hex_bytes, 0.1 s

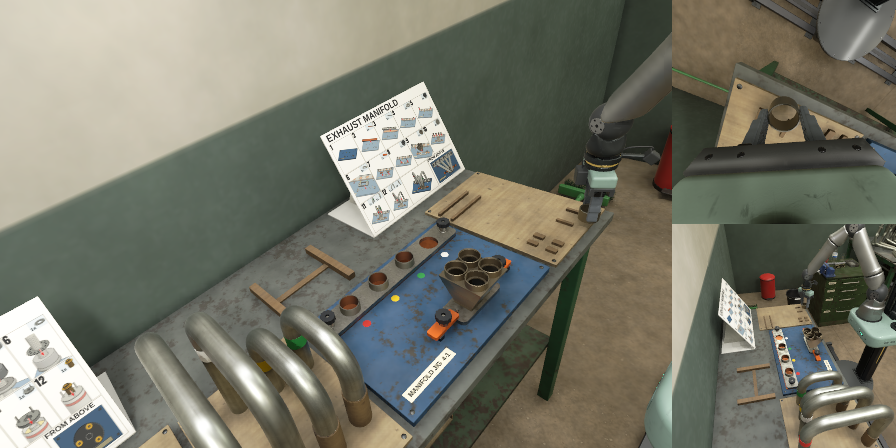R 502 638 803, 0 100 0, -29 0 -96, 44. Base. Camera 675, -10 58 81, 99 16 0

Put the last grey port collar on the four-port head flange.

800800800800800800B12800800800
